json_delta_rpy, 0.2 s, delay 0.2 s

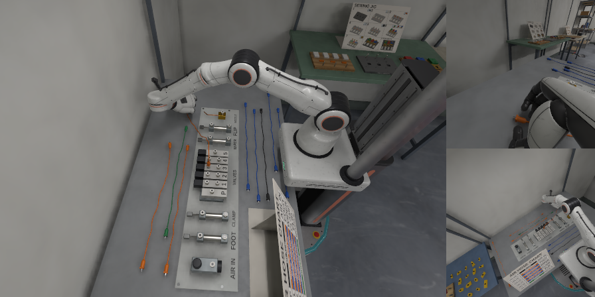R 686 -314 25, 24 -49 -84, -89 -45 0, 22, tips 24 36 155, 24 97 156, 9 62 105, -14 57 94, -31 56 84. Base. Camera 460 617 903, -2 -60 -80, -100 -5 6

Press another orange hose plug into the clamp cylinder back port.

{"arm": {"position": {"x": -1.3, "y": -0.5, "z": -9.2}, "grip": 0.10, "index": {"index_x": -0.5, "index_y": -2.9, "index_z": 0.0}}}
